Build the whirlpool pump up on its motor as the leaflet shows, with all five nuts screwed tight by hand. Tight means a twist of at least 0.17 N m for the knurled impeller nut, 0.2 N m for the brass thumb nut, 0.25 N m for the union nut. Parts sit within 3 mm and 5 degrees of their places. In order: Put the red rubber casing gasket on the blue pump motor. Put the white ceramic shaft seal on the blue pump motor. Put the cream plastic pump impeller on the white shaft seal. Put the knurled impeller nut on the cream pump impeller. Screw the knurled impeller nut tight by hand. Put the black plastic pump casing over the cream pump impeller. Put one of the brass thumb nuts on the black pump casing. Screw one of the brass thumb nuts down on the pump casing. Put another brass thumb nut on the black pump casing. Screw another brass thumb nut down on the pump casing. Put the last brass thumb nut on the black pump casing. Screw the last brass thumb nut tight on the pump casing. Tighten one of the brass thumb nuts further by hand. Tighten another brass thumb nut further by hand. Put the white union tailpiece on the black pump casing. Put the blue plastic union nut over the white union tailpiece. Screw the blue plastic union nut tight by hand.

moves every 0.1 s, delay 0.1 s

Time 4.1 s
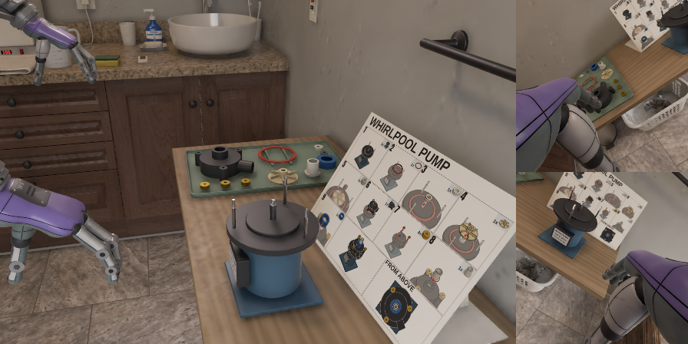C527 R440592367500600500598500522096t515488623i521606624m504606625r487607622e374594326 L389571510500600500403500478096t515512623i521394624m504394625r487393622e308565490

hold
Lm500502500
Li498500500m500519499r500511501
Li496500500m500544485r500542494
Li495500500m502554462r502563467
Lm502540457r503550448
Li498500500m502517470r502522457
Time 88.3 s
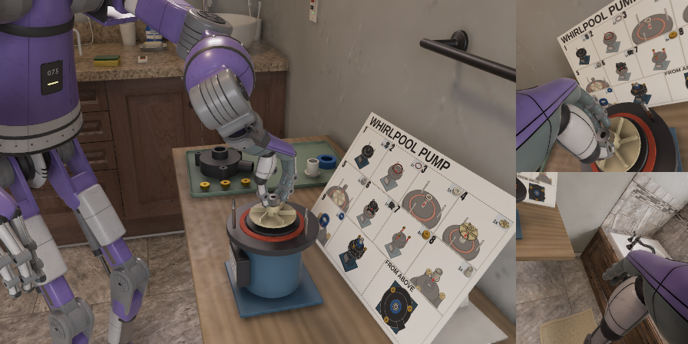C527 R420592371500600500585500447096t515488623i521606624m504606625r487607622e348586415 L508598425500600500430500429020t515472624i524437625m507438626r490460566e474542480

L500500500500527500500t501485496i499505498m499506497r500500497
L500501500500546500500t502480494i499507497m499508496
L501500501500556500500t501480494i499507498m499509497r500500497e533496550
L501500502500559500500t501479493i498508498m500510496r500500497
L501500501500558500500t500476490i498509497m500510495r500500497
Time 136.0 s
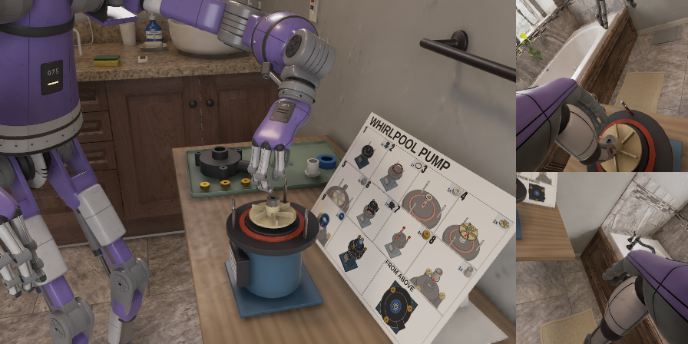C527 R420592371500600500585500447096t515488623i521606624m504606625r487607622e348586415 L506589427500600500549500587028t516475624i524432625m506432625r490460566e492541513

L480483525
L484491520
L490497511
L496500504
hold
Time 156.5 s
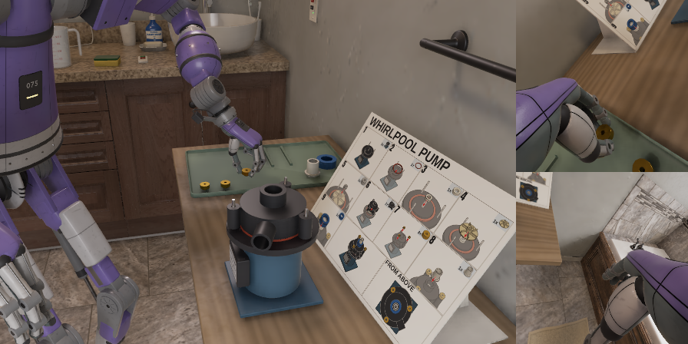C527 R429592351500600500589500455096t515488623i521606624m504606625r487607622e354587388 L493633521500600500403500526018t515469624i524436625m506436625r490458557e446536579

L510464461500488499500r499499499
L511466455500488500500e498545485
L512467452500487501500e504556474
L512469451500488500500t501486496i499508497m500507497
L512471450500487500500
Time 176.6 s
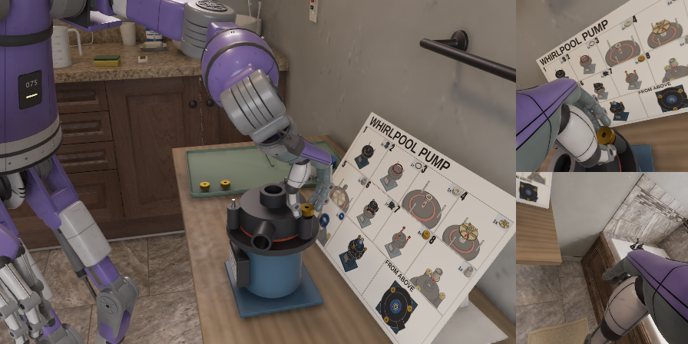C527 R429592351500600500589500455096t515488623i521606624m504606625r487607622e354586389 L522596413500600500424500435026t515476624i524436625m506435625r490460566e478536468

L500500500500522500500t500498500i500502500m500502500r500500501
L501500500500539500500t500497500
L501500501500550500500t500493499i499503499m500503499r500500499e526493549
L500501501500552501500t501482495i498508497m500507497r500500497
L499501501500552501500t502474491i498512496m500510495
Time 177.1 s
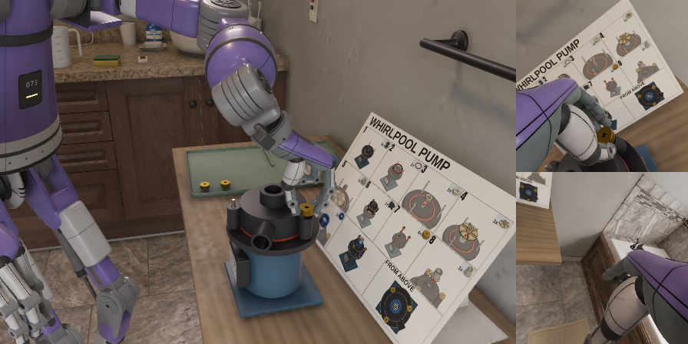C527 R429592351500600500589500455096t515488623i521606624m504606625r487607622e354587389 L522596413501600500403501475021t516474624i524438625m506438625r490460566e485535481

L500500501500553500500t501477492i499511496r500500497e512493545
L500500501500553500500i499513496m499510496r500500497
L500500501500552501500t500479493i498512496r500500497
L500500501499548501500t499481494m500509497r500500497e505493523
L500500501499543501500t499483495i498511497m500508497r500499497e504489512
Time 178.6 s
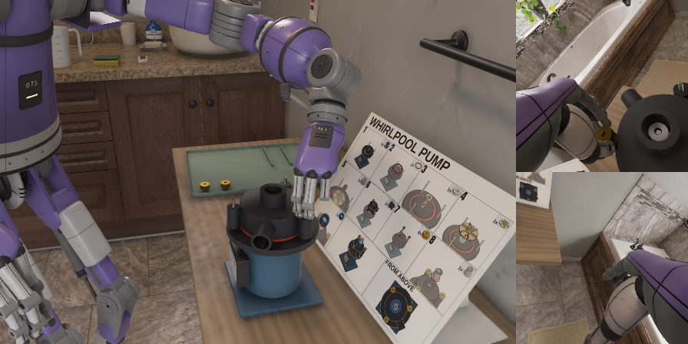C527 R429592351500600500589500455096t515488623i521606624m504606625r487607622e354587388 L521596413500600500527500596018t515471624i524438626m506438625r490457556e489536494

L501501501500497500500t500497499i500503499m500502499
L501501501500483500500t501500500i500499500m499500500
L501501501500467500500t500501500m500499500
L501500501500460500500t500502500i499498500m500498500
L500500501499462500500t500503500i499498500m500498500
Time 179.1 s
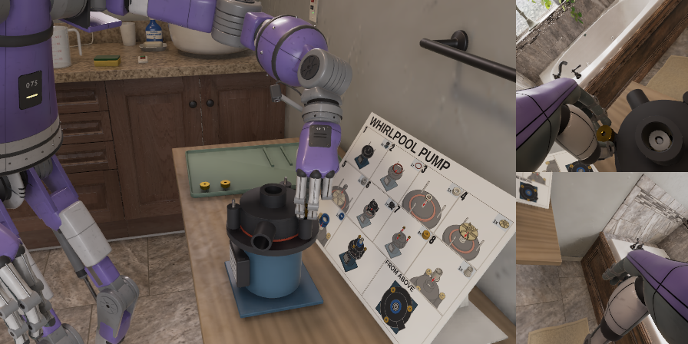C527 R429592351500600500589500455096t515488623i521606624m504606625r487607622e354587388 L522596413500600500505500600021t515472624i524436626m506437625r490457556e490535500

L500500500499463500500t500504500i500498500m500497500
L499500500500463500500t500501500i500498500
L500499499500462500500
L500499499500460500500
L501499499499454500500
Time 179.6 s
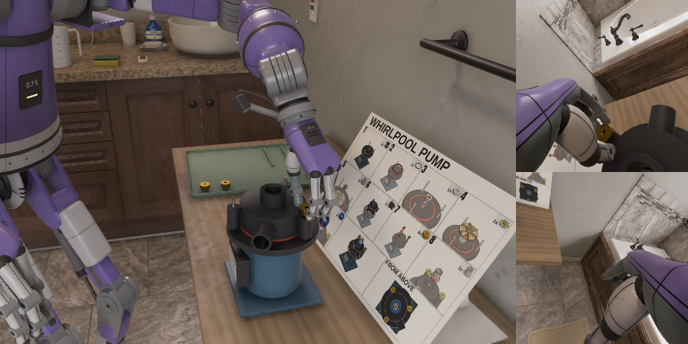C527 R429592351500600500589500455096t515488623i521606624m504606625r487607622e354587388 L521596414500600501443499582027t515475624i524432626m506433625r490457556e491529504

L501500499500451500500i500499500m500499500r500502505
L500501499500449500500r500503506e493507464
L499500500500448500500r500502506
L499500500501447500500t500501500r500500505
L499500500501447500500e480506449
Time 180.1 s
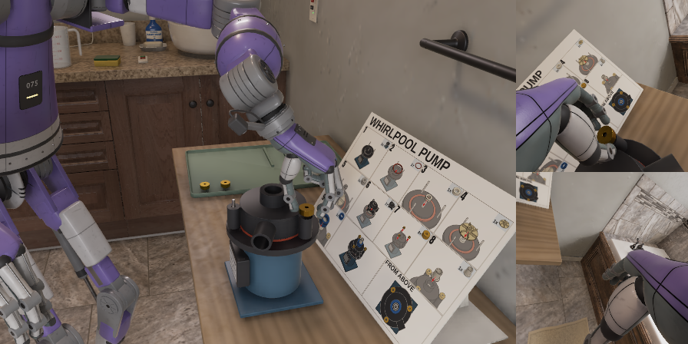C527 R429592351500600500589500455096t515488623i521606624m504606625r487607622e354587388 L522596413500600499401500511028t515475624i524431626m506432625r490460562e489533491

L499500500501447500500
L499500500501453500500t500497500i500505499m500503500r500500501
L498502501501470501500t500500501i500507499m500504500r500500501
Lt500501500m500504500
Lt500498500i500500501m501500500
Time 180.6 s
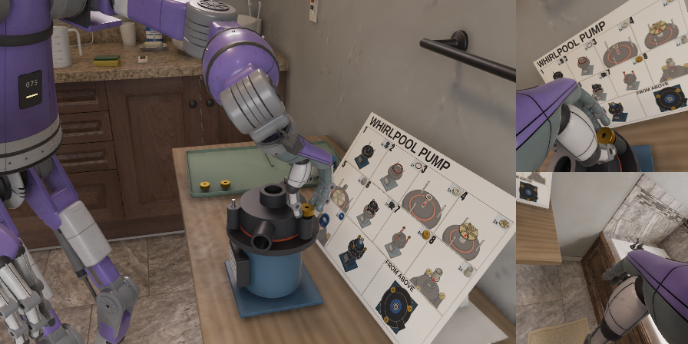C527 R429592351500600500589500455096t515488623i521606624m504606625r487607622e354586389 L522596413500600499423500436025t515475624i524436625m506434625r490460566e478536468

L500500500500505500500t501489498i499502500m500503499r500500499
L500500499500522500500t502479495i499507498m500508497r500500497
L501500500500540500500t503472490i498513495m499512495e524494541
L501500501500550500500t502476491r500500497
L501500501500552500500t502477492m500510496r500500497
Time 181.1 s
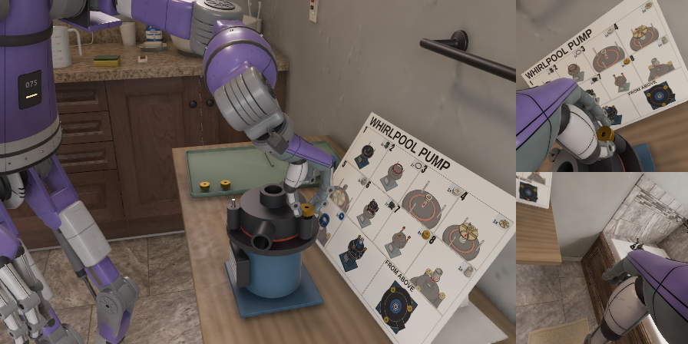C527 R429592351500600500589500455096t515488623i521606624m504606625r487607622e354586389 L522596413500600500409500458018t516471624i523438625m506438624r490460563e483535476

L501500501500553500500t501478493i499510497m500509497e517492548
L501500501500552500500t500480493m500508497r500500497
L500500501500553500500t500482494i499508497m500507497
L500500501500552500500t500484495i499508498m500506498r500499497e506493533
L500500501499548501500t500486496i498507498m500505498
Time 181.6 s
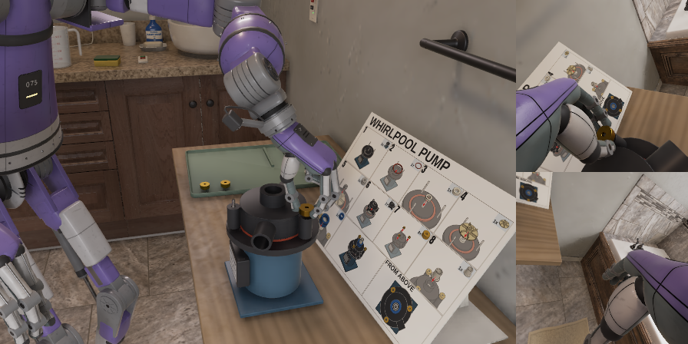C527 R429592351500600500589500455096t515488623i521606624m504606625r487607622e354586389 L522596413500600501411500546017t516471624i524438625m506438624r490459559e490532498

L500500501499543501500t500487497r500499498e503490513
L501500501499539500500t499489497r500499498
L501500501499537500500t499490497i499507498
L501500501500537500500m500505498r500499499
L501500500500537500500
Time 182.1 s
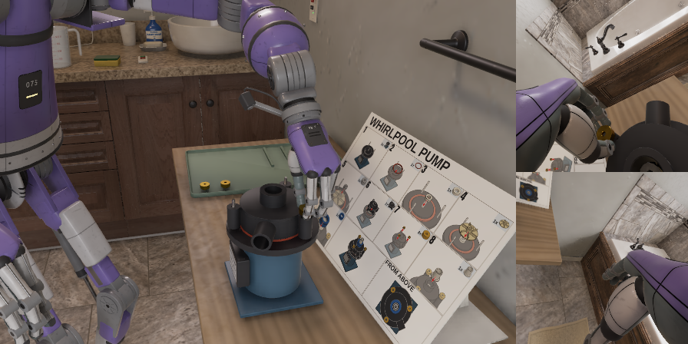C527 R429592351500600500589500455096t515488623i521606624m504606625r487607622e354586389 L521596413500600500467500594018t516470624i523437625m506437625r490458556e491529504

L501500500500539500500m500506498e493525478
L500500501499537500500t500492498i499505498m500504498
L500501501499525501500t500497500i500501500m500501500
L500500501500506500500t500501500i500499500m500499500
L500500501500483500500t500501500i500499500m500499500
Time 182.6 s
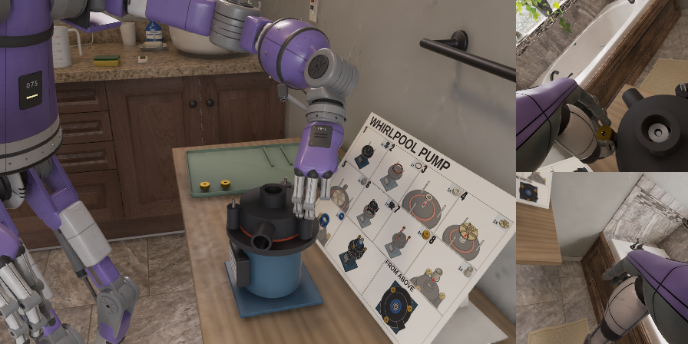C527 R429592351500600500589500455096t515488623i521606624m504606625r487607622e354587388 L522596413500600500526500597019t516471624i524437625m506437625r490457555e488538495

L501501501500466500500t500502500i500498500m500498500
L501500500500459500500t500503500i500498500m500498500
L500499500500461500500t500502500i499498500m500497500
L499499499499462500500m500498500
L499500499499460501500
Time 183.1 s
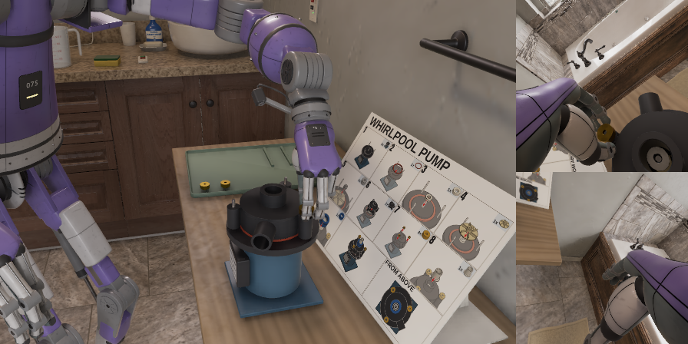C527 R429592351500600500589500455096t515488623i521606624m504606625r487607622e354587388 L522596414500600501476499597026t516474624i524433626m506433625r490457555e491534504

L500500499499459500500t500501500i500498500r500502504
L500500499500456500500m500499500r500501505
L500500500500452500500t499501500r500501505
L500499500500449500500r500501506
L500500500500447500500r500501505
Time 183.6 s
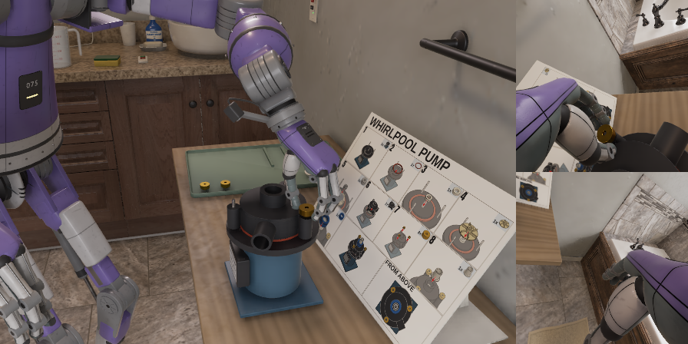C527 R429592351500600500589500455096t515488623i521606624m504606625r487607622e354587388 L522596413499600500417500555029t516475624i523431626m506432625r490459560e490534501

L500500499501447500500r500501504e487506454
L500500500501448500500
L499500500501448500500
L498502501501448500500
L498501500501459500500t501500500i500507499m500505500
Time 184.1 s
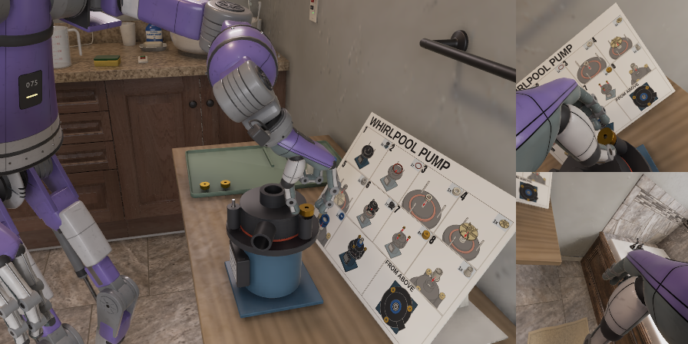C527 R429592351500600500589500455096t515488623i521606624m504606625r487607622e354587388 L522596413500600499406500467030t515476624i523431626m506431625r490460566e484538480

L498501500501478501500t501500500
Li500506500m500505500
Lt500496500i500501500m500501500
L499500500500511500500t501486497i499504499m500504498r500499498e509497512
L500500499500530500500t500499500i500501500m500501500r500500501
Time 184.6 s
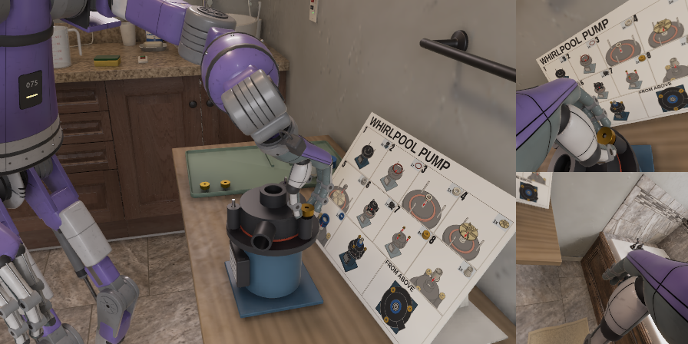C527 R429592351500600500589500455096t515488623i521606624m504606625r487607622e354587388 L522596414500600500424500435023t515475624i523438625m506437625r490460566e477538468

L501500501500545500500t500493499i500506499m500504499r500500499
L501500501500551500500t501484495i499510497m500509497r500500497e524496551
L500500501500552500500t501476492i498512495m500510495r500500497
L500500501500552500500t500479493i498510496m500508496r500500497
L500500501500552500500t500481494i498511497m499509497r500500497e510493543
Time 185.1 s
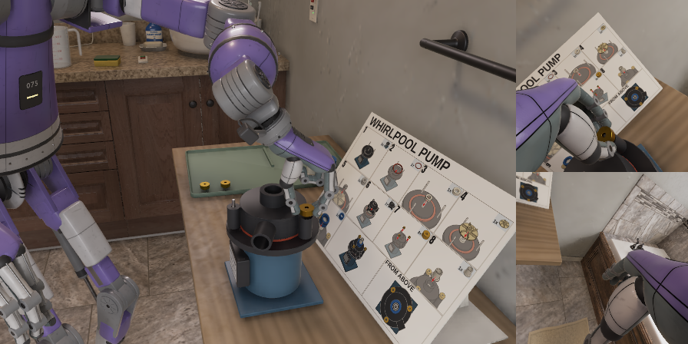C527 R429592351500600500589500455096t515488623i521606624m504606625r487607622e354587388 L522596413500600500400500501018t517472624i524439625m506439624r490460563e487537488

L500500501500552500500t499482495m499509497
L500500501500551501500t499483495r500500497
L500501501500547501500t499485496i499510497m500507497r500499497e504490520
L500501502499543501500t498488497i499509497m500506498
L501500502499540500500t498490498i499507498r500499498
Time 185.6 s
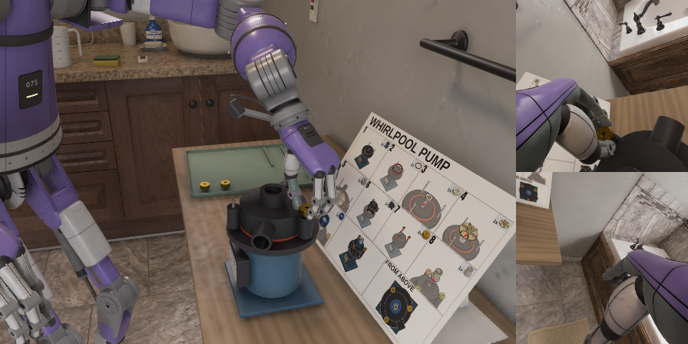C527 R429592351500600500589500455096t515488623i521606624m504606625r487607622e354586389 L521596413500600501437499578018t516471624i524438626m506439625r490459558e491533504

L501500502499538500500t498492498m500505498r500499499
L501501501500537500500t499494498i499506498
L501501501500540500500m500504498r500499499
L501501501500541500500t499495499
L501501502500530501500t499492498i499507498m500505498
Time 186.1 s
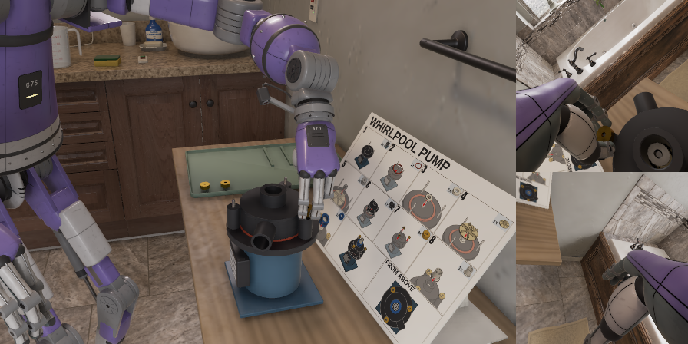C527 R429592351500600500589500455096t515488623i521606624m504606625r487607622e354587389 L521596413501600500501500600019t516472624i524438626m506438625r490458556e490536501

L501500501500514501500t499489497i498509497m500507498
Lt499488497
hold
Lt499490498i499508498m500506498
Lt500496499i500503499m500503499
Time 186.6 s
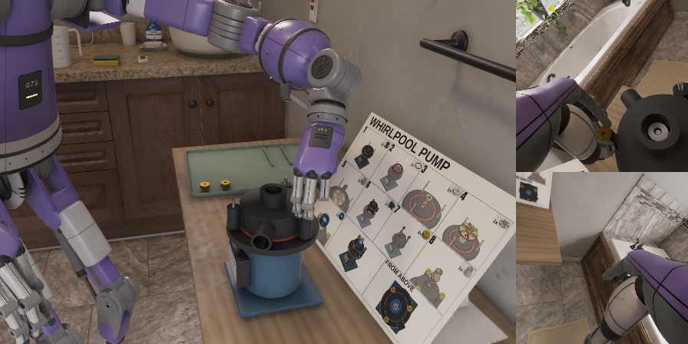C527 R429592351500600500589500455096t515488623i521606624m504606625r487607622e354587388 L521596413500600500527500596019t515472624i524438625m506438625r490457556e488538494

L501501502500499500500t500501500i500499500m500499500
L501501502500486500500t500501500e504496516
L501501501500470500500t500502500i500498500m500498500
L501500501500461500500t500503500i500498500m500498500
L500500501500460500500t500503500i500497500m500498500
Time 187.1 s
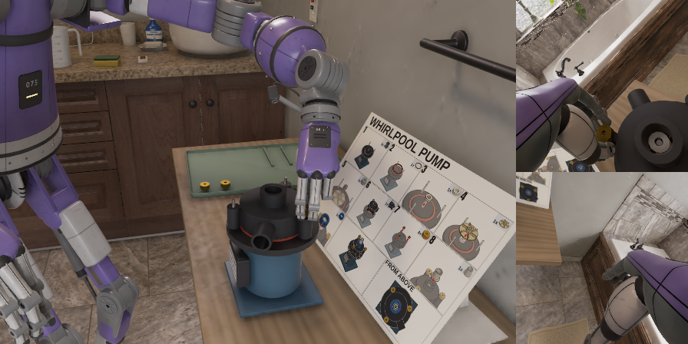C527 R429592351500600500589500455096t515488623i521606624m504606625r487607622e354586389 L522597413500600500501500600023t515474624i524435626m506435626r490457556e489536499

L500499500499462500500t500501500
L500500499499462500500
L500500499500460500500m500499500r500500501
L500499499500457500500i499498499m500498499r500502505
L500498499499453500500r500501505
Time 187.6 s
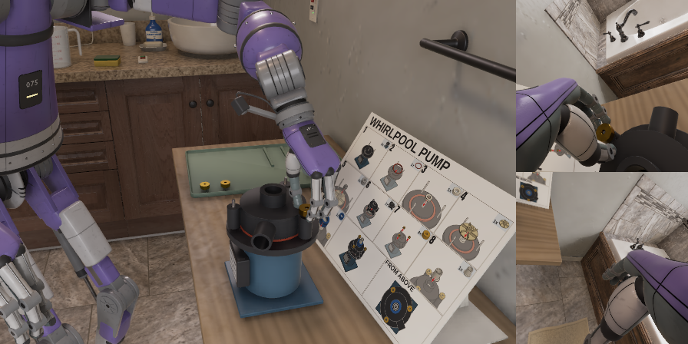C527 R429592351500600500589500455096t515488623i521606624m504606625r487607622e354586389 L522597414500600501438499578028t515475624i524433626m506433626r490457556e491530504

L500499499500449500500i500499500r500501505
L500500500500448500500m500499500r500501505
L500500499501447500500r500501505e489508457
L500500500501448500500
L499500500501448500500e482504450
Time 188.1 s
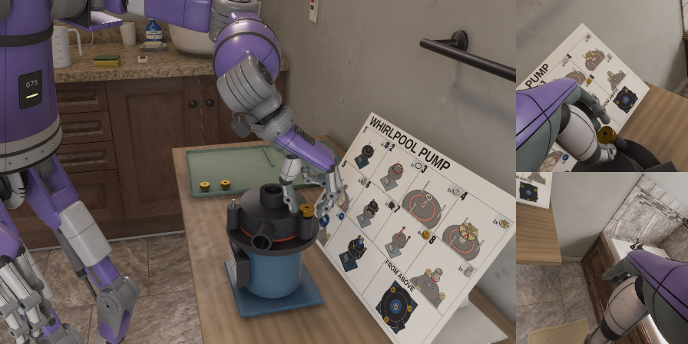C527 R429592351500600500589500455096t515488623i521606624m504606625r487607622e354586389 L522596413500600499400500501029t515475624i524431626m506431625r490460565e488534491

L499501501501448500500
L499500500501453500500t500497500i500504500m500503500
L498501500501470501500t499500500i500506500m500504500
Lm500504500
Lt500501500m500504500
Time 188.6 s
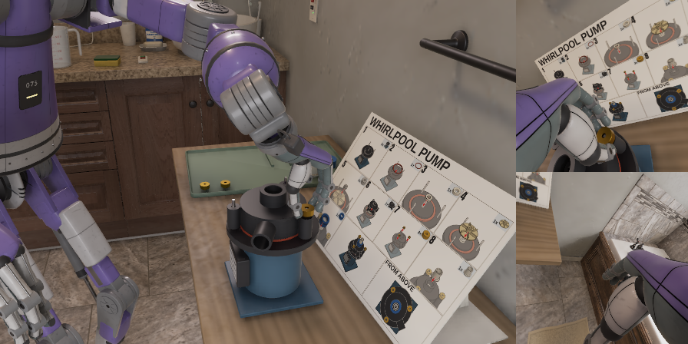C527 R429592351500600500589500455096t515488623i521606624m504606625r487607622e354587388 L522596413500600499424500435025t515475624i524436626m506434625r490460566e478536468

L499501501501505500500t501492499i499503499m500502499r500500499
L500501500500522500500t502481495i498508497m500506497r500500497
L501500500500540500500t503472491i498512496m500510496e524496542
L501500501500549500500t502475491i498513495r500500497
L501500501500553500500r500500497
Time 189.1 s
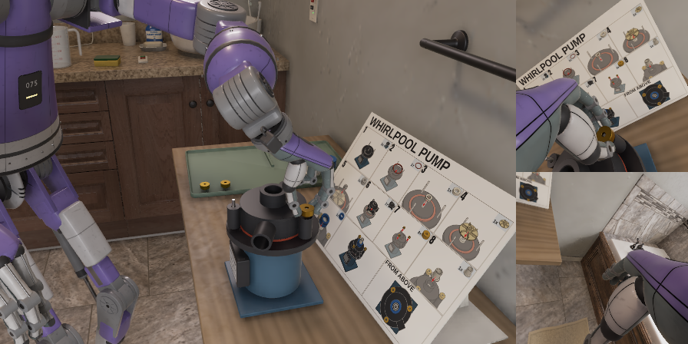C527 R429592351500600500589500455096t515488623i521606624m504606625r487607622e354587388 L522596413500600500406500467018t515471624i523438625m506438624r490460563e482536476

L501500500500552500500t502477492i498513496m499507497e517492548
L500500500500552500500t501479493i499512496r500500497
L500500501500553501500t501481494i499511497m499505498
L500500501499551501500t501483495i499509497r500499497e506493532
L500500501499548501500t500486496m500504498
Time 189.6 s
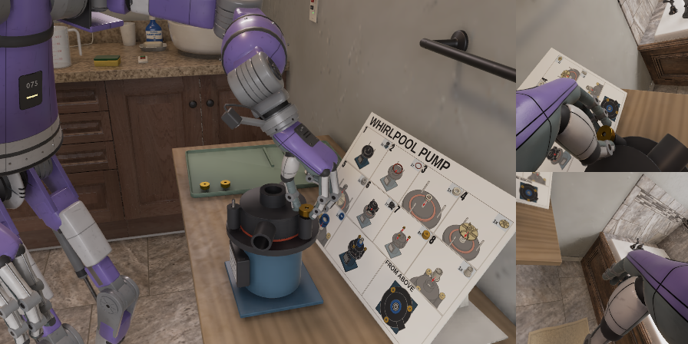C527 R429592351500600500589500455096t515488623i521606624m504606625r487607622e354587388 L522596413500600501416500555018t516471624i524438625m506438624r490460559e490533498

L500501501499542500500t500487497r500499498e503490511
L501501500499539500500t499490497i498509497r500499499
L501500500499538500500t499489497
L501500501500536500500r500499499
L501500501500538500500t499487496i498509497
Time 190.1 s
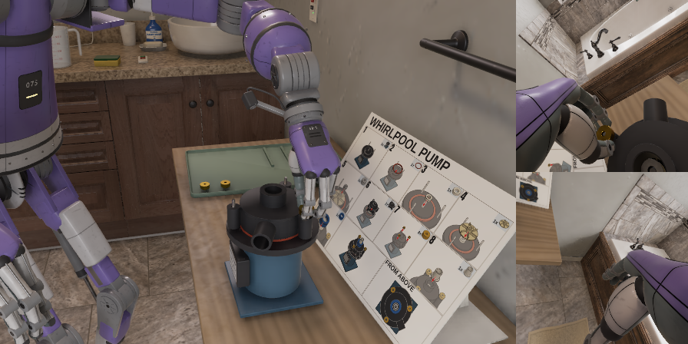C527 R429592351500600500589500455096t515488623i521606624m504606625r487607622e354587389 L521597413500600500473500596018t516470624i524438625m506438624r490458556e491530504

L501500501500541500500i498510497
L501500501499537501500t499491498i498507498m500503499
L500500500499523501500t500498500i500502500m500501500
L500500500500503500500t500501500i500499500m500499500
L501500500501481500500t500501500i500499500
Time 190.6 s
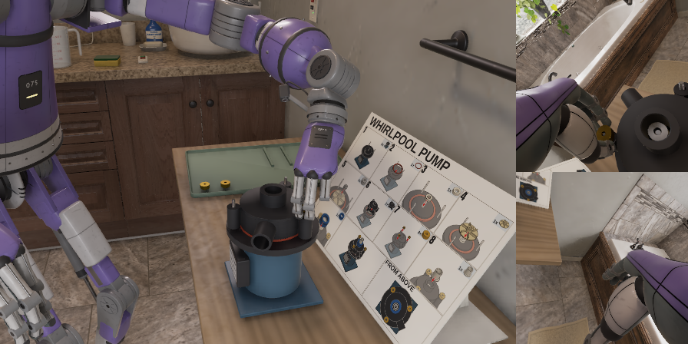C527 R429592351500600500589500455096t515488623i521606624m504606625r487607622e354587388 L521596413500600500526500597019t516471624i525437626m505437624r490457556e489537495

L501500501500466500500t500502500i500498500m500498500
L500500501499460500500t500502500i500498500m500498500
L499500500499462500500t500502500m500498500
L500500499500463500500i500499499
L500500499500461501500
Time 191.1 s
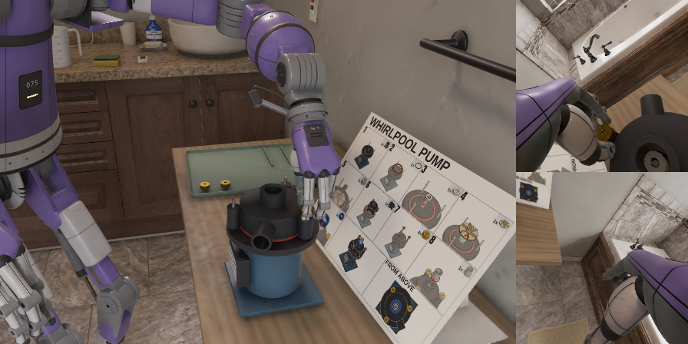C527 R429592351500600500589500455096t515488623i521606624m504606625r487607622e354587388 L522597413500600500469500595025t516474624i525433626m505434624r490457556e491532504

L500500500500459500500i500498500r500501502
L500500500499456500500i499498500m500499500r500501505
L500499499499451500500t499501500m501498500r500501505
L500500499500449500500m501498501r500501506
L500499499501448500500r500501505
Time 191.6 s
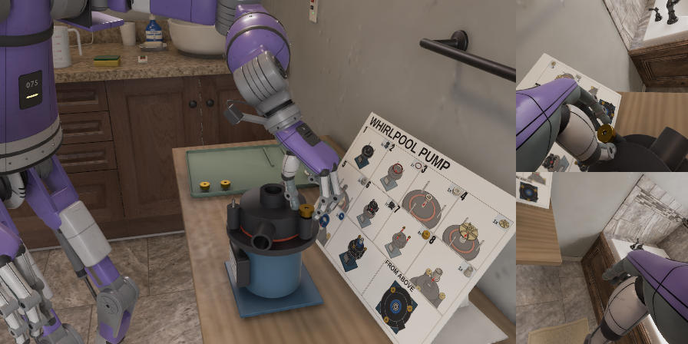C527 R429592351500600500589500455096t515488623i521606624m504606625r487607622e354587388 L522596413499600499412500547028t515474624i524431625m506432624r490459561e491531501

L500500500501447500500r500501504e488506455
L500500500501448500500
L500500500501448500500r500500501
L499500500501448500500
L498501501501459500500t501500500i500504500m500505500
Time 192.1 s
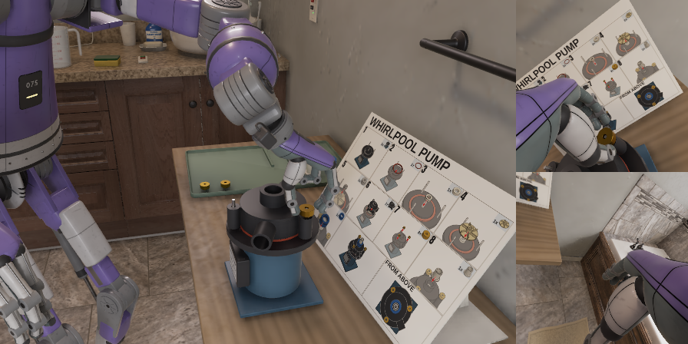C527 R429592351500600500589500455096t515488623i521606624m504606625r487607622e354587388 L522596413500600499409500459030t514476624i524431625m506431625r490460566e484535479

L497501500501478500500
L499501501i500504500m500505500
Li500504500m500503500
L500501501500511501500t500493499i499502500m500503499e508497512
L500501499500530501500t500498500i500501500m500501500
